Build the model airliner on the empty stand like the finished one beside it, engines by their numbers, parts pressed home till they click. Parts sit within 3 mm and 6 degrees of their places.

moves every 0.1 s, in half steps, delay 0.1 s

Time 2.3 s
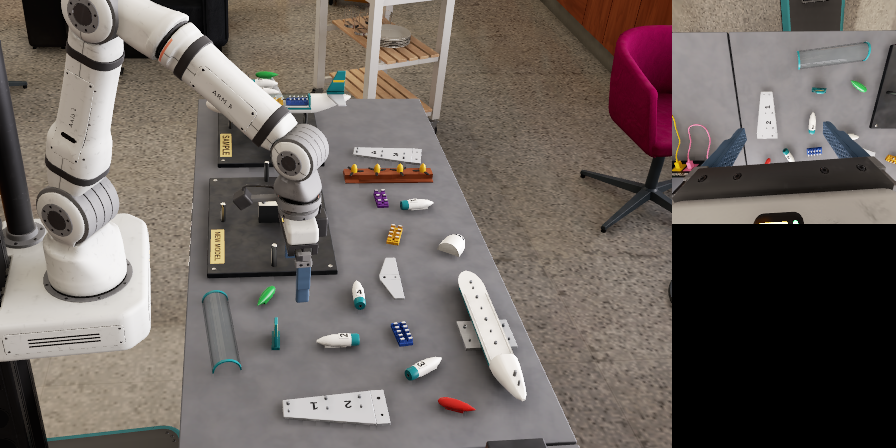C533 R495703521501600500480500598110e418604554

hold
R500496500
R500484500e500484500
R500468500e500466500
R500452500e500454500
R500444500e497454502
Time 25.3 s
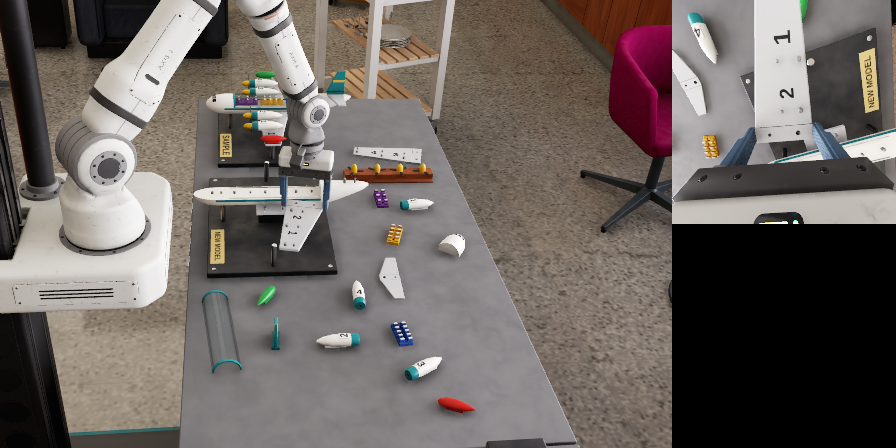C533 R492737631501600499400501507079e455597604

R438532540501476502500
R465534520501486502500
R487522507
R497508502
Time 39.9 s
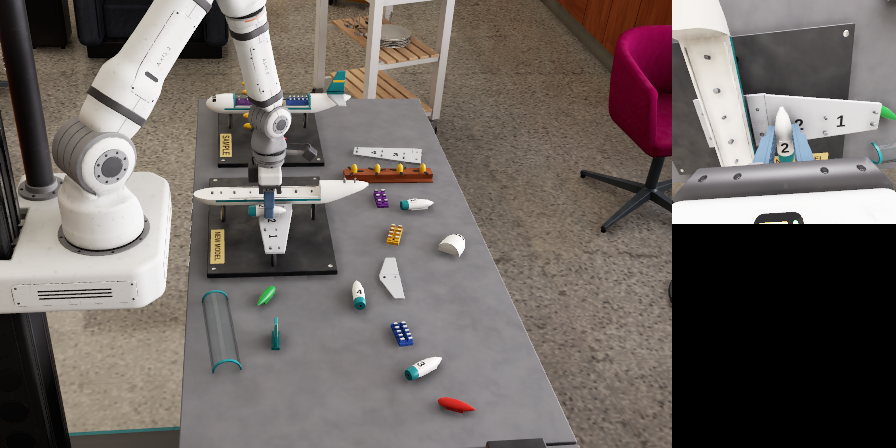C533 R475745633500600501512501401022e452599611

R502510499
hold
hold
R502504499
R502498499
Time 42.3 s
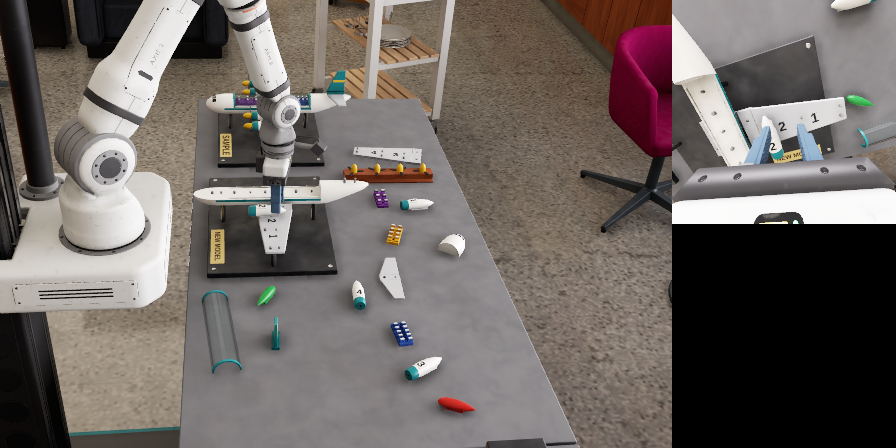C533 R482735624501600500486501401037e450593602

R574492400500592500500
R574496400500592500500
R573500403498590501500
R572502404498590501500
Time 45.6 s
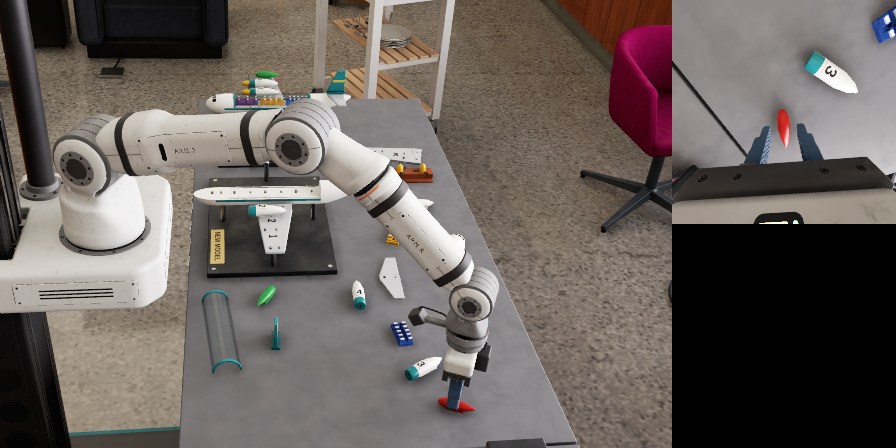C533 R567760511500600500529500596037e495646535

R500516500
hold
R500500500
hold
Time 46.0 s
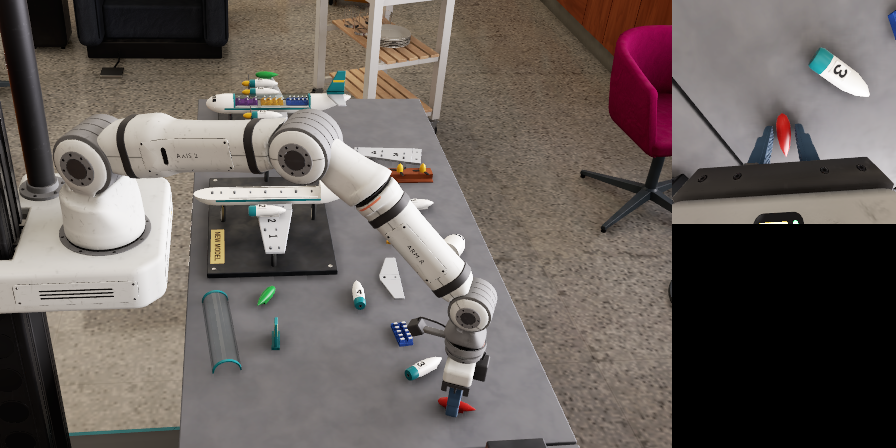C533 R567764511500600500528500596026e496649535

hold
hold
hold
R498478501
R492452506
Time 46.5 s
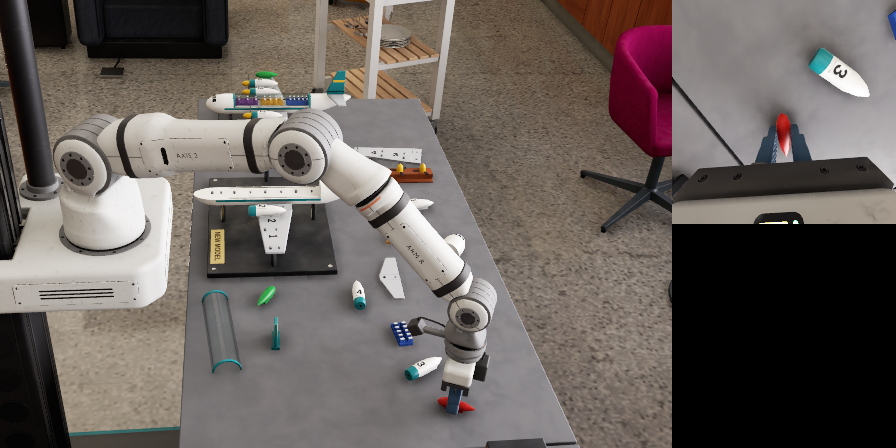C533 R567764511500600500529500596018e496649535

R474426526
R453416548
R434422572500498500500
R417436587
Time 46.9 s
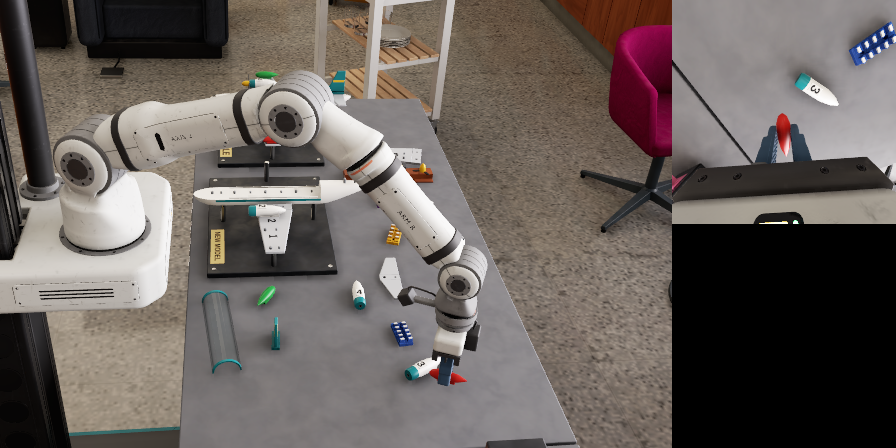C533 R561749518501600500528500596018e492635538

R405454598501496502500
R403464602
R400474604501496502500
R400480604500494500500
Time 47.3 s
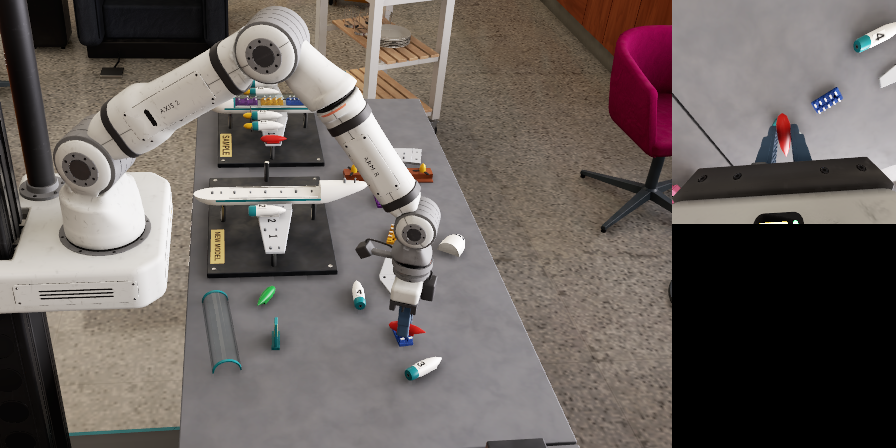C533 R542740537501600500526500596018e482614548

R400486604501492502500
R400490604501492502500
R400494604501490502500
R400496604500486500500
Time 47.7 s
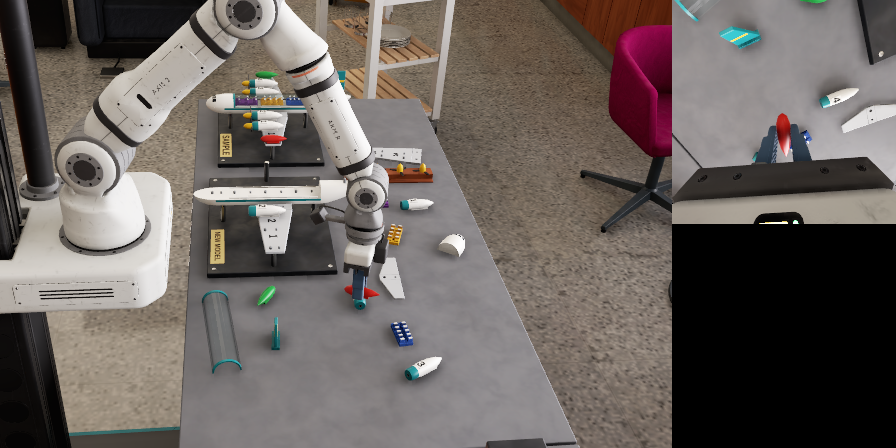C533 R521738558501600500521500598018e472601560

R400496604501484502500
R400498604501482502500
R401502606501478502500
R403504604501474502500
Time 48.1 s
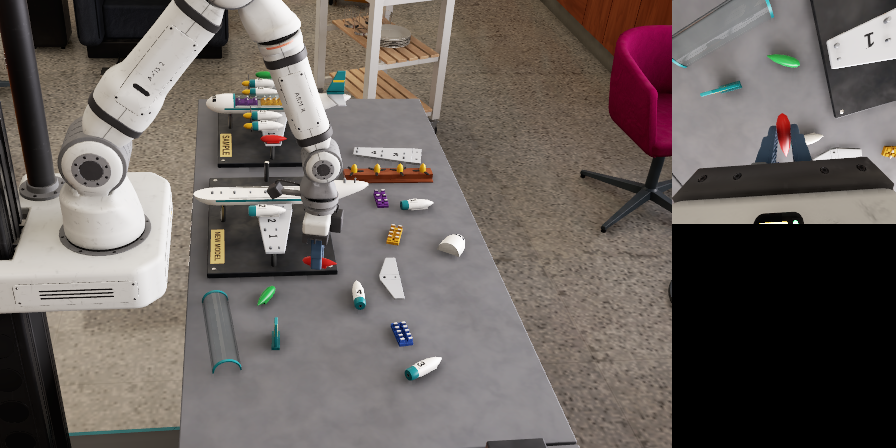C533 R501737579501600500510500600018e464594572

R410508597501474502500
R421512582501474502500
R444520560500480500500
R467524536500488500500
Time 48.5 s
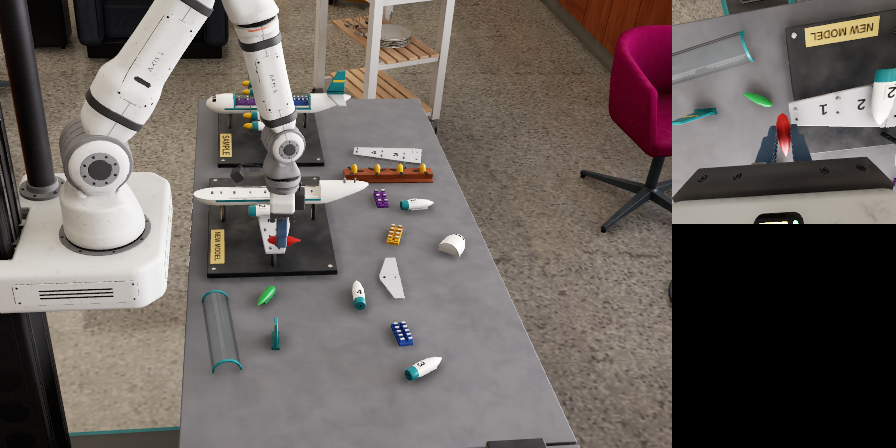C533 R483739598501600500492500600018e457592586

R487518517
R496508505501498502500
hold
hold
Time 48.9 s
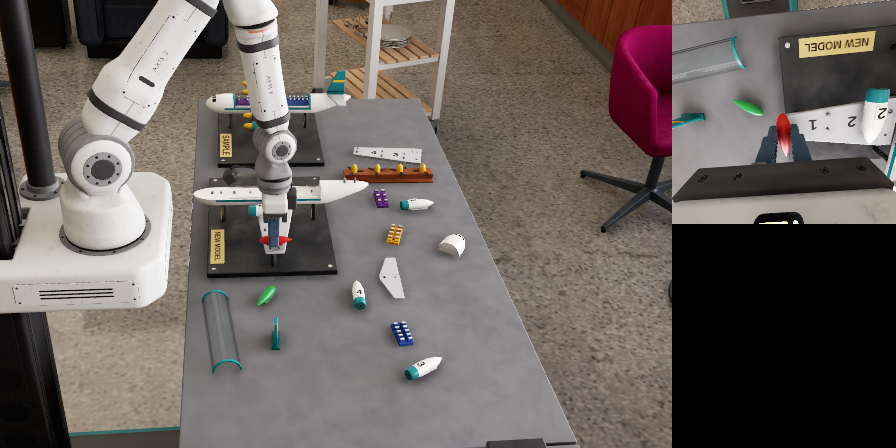C533 R480742601500600500488500599018e458594591

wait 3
R498498501
R498498501502500499500
R497500500
R497504500
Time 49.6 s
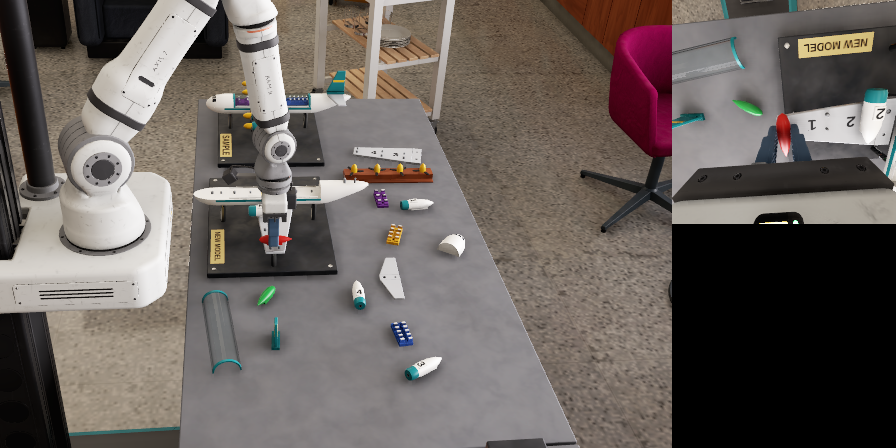C533 R480742601501600501488499599018e458593590

hold
R500506500
R500506500
R500506500
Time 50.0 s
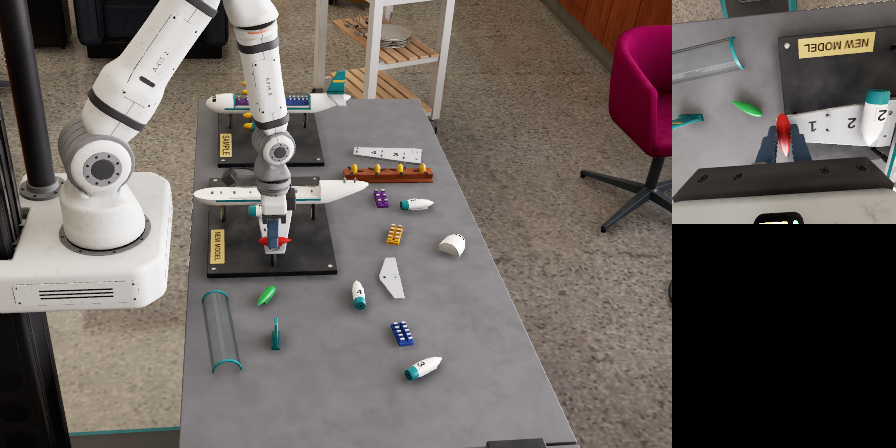C533 R480743601501600501488499599018e458594591

R500506500
R500508500
hold
hold
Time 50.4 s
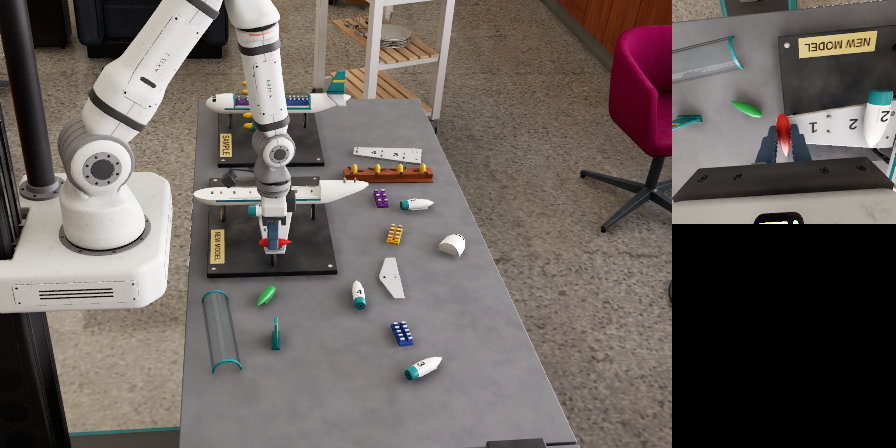C533 R480744601501600501488499599018e459595591

hold
R500512500
R500520500
R500526500
R500532500
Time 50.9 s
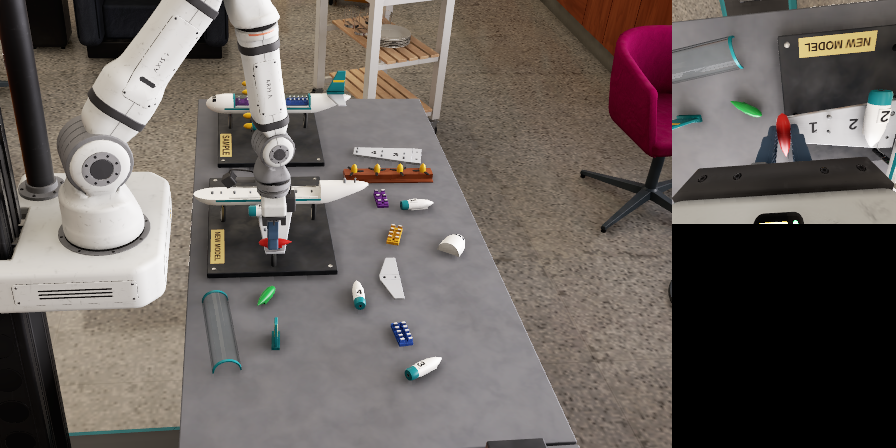C533 R480744601501600501488499599018e459595591

R500532500
R500526500
R500514500
R500506500
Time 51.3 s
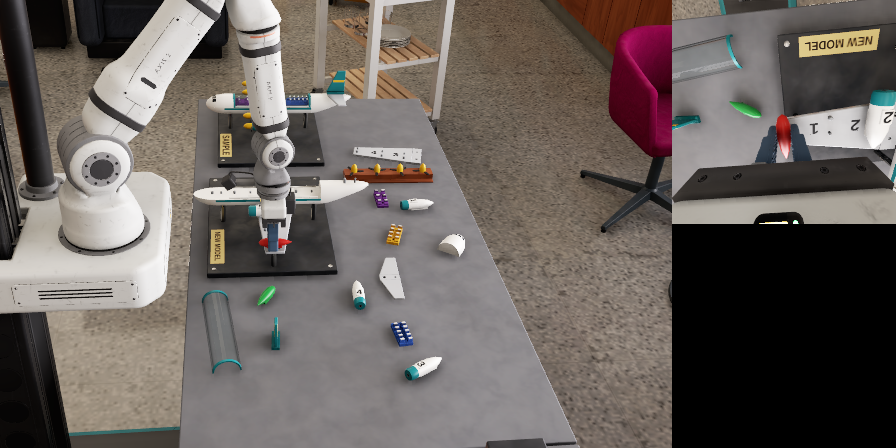C533 R480745601501600501488499599018e460596592

R500504500
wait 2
R500500500
R500496500
hold
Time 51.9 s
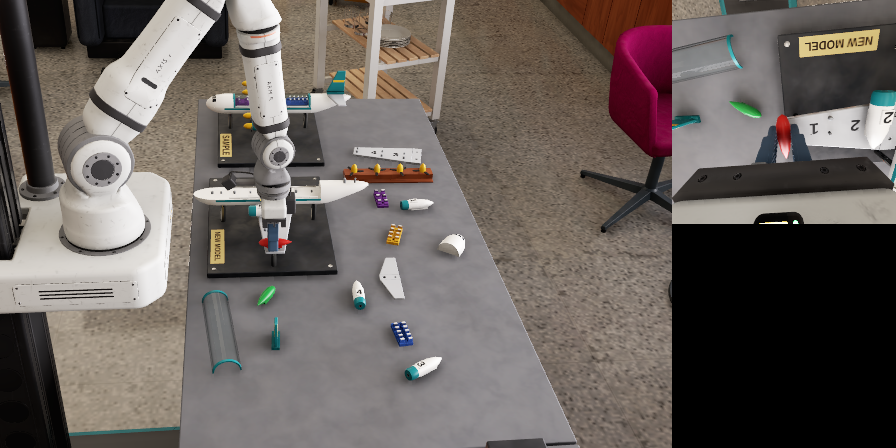C533 R480745601501600501488499599018e460596592

hold
hold
hold
hold
R500494500
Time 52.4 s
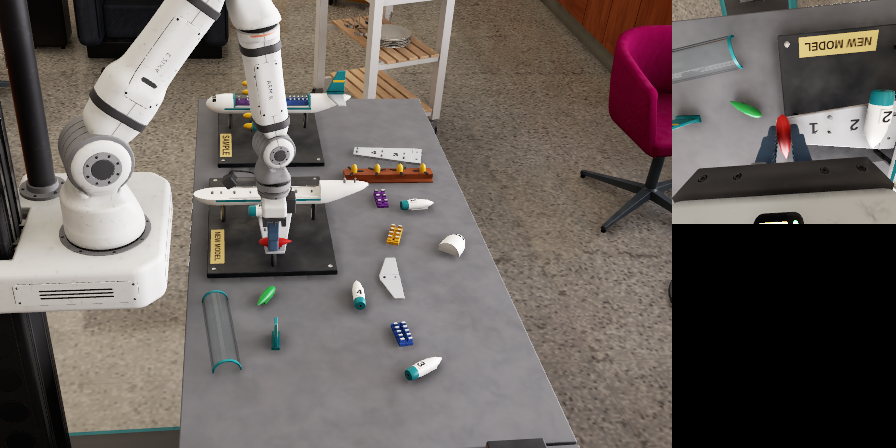C533 R480744601501600501488499599018e460595591

R500488500
R500486500
R499490498
R500494500
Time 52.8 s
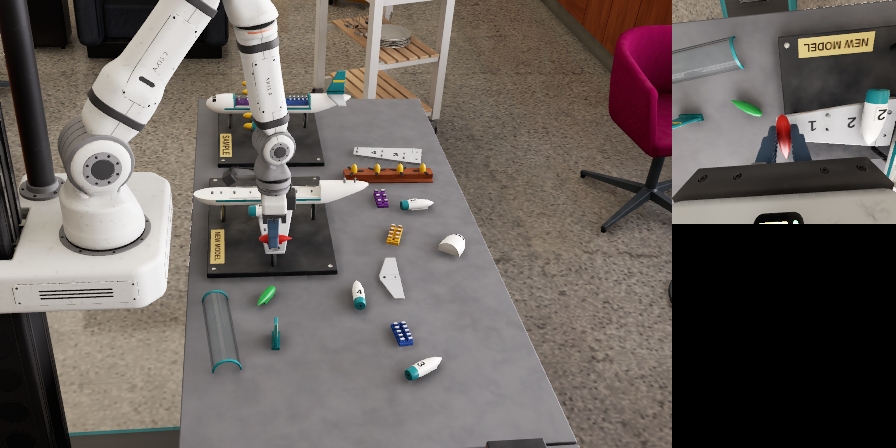C533 R480742601501600501488499599018e458594591

hold
hold
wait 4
R499504498
R499506498
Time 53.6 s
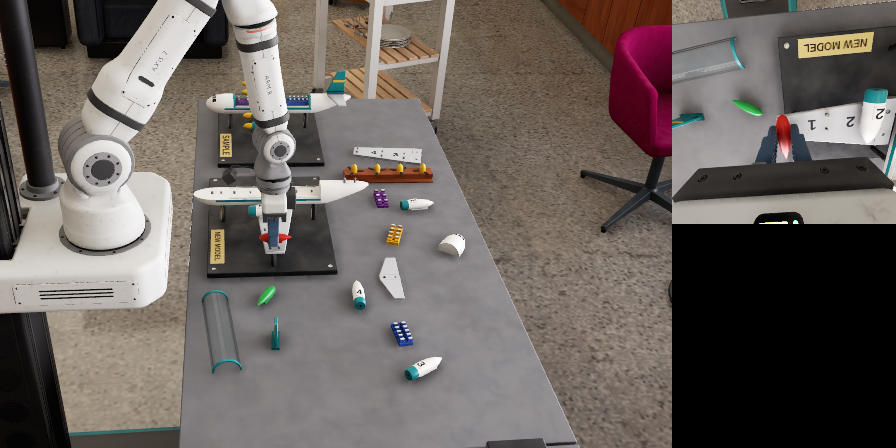C533 R480742601501600501488499599018e457593590

R499508498
R498506501
R498506501
R500506500
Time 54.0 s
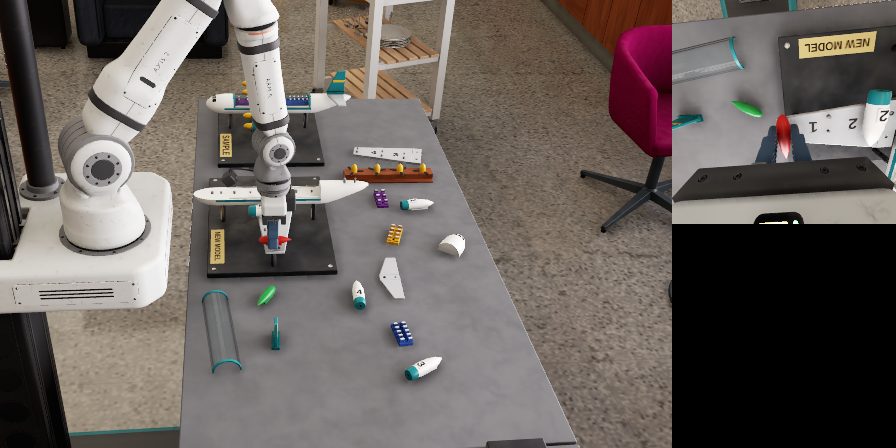C533 R480743601501600501488499599018e459594591

R500506500
R500506500
R500506500
R500506500
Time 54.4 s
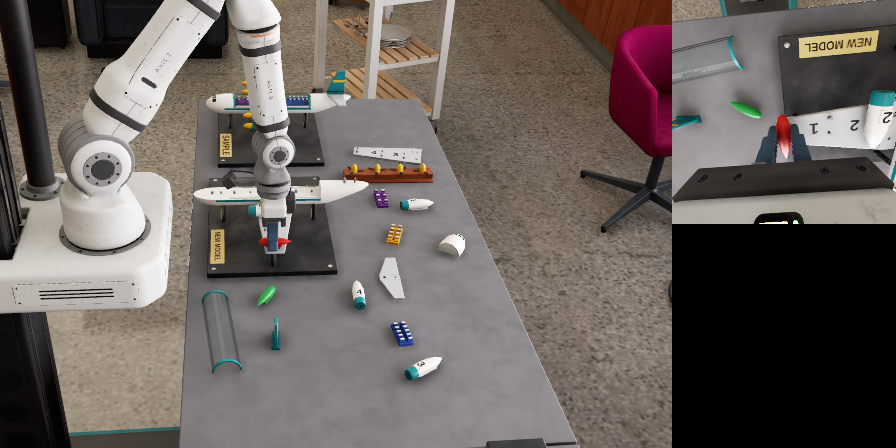C533 R480745601501600501488499599018e460595592

R500504500
hold
hold
R500502500
R500500500500500500512
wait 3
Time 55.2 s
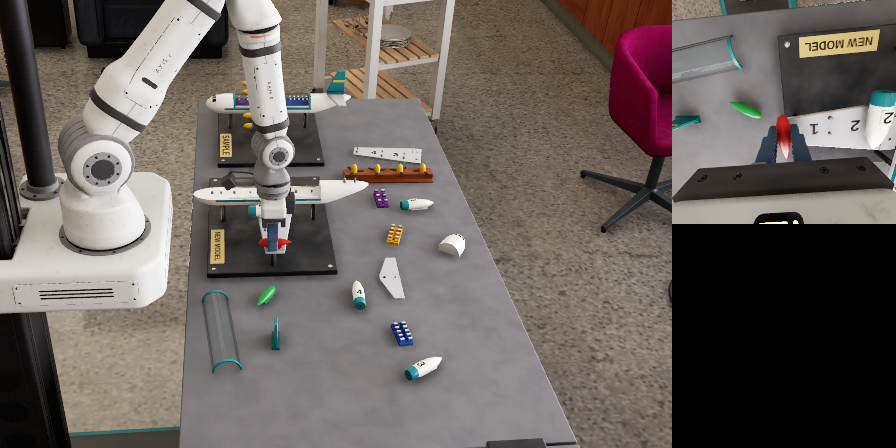C533 R480745601501600501488499599018e460596592

hold
hold
hold
hold
hold
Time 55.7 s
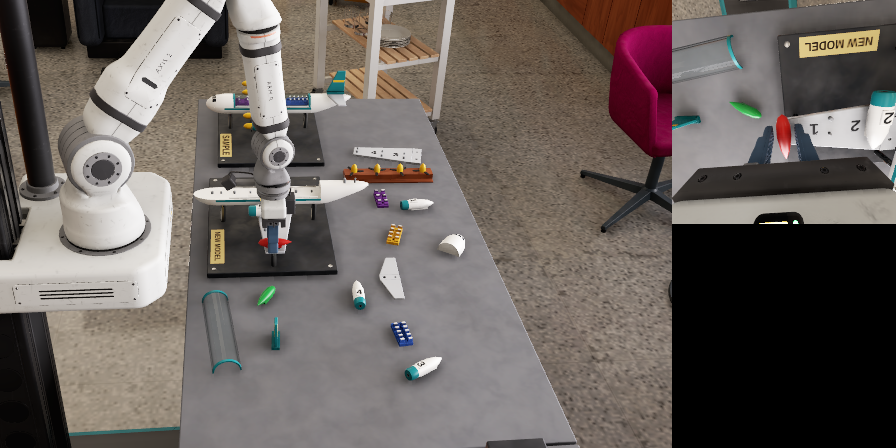C533 R480745601501600501488499599030e460596592

hold
R500486500
R500474500
R500470500
R500474500
R504484499
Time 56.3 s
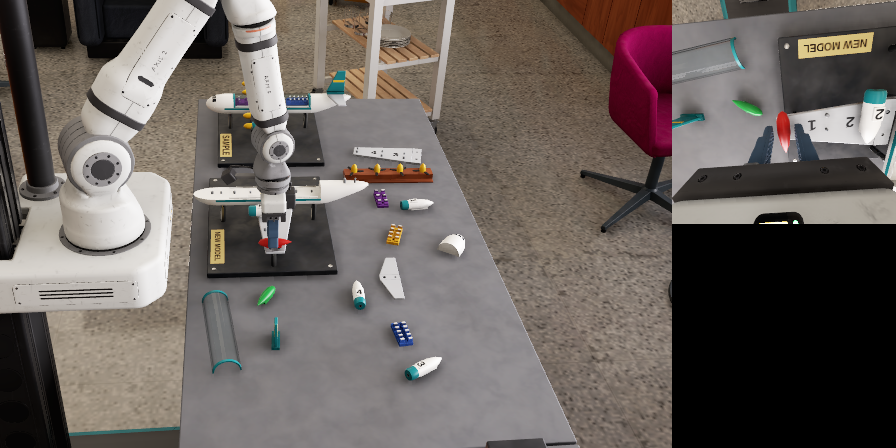C533 R480741601501600501488499599030e457593590

R506494498498500501470
R504500499
R503500500500500500500
hold
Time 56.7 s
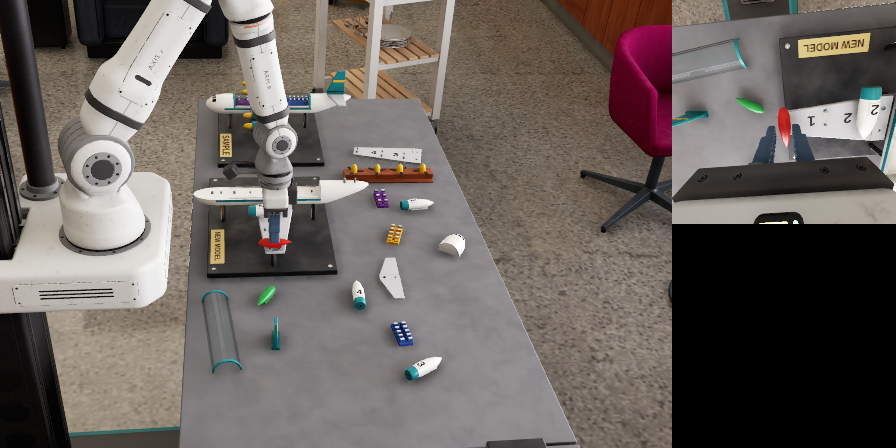C533 R481739601500600500488500599018e455591589

hold
hold
hold
hold
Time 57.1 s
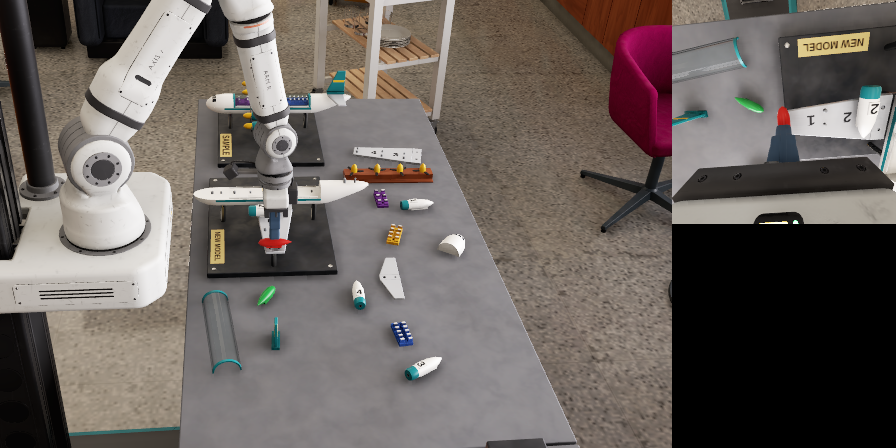C533 R481739601501600501488499599000e455591589

R500506500
R500510500
R500510500
R500510500
R500520500
